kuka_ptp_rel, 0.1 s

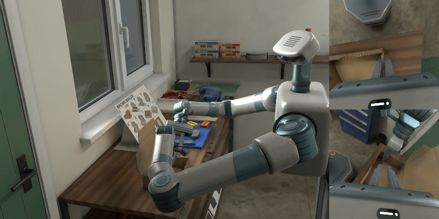R joints 56 40 -56 110 97 -64 126, 559 -29 114, -3 78 -62, 94 24 26, 24. L joints 71 28 -77 109 75 -99 76, 551 97 21, 0 0 -100, 3 100 0, 9. Torso joints 645. Base. Camera 164 1217 821, 31 -89 -34, -95 -31 -6

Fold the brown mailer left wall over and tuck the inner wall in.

R: PTP_REL {A1 -1.63, A2 0.20, A3 0.63, A4 0.49, A5 -0.90, A6 2.87, A7 2.63}
L: GRIP(0.0)
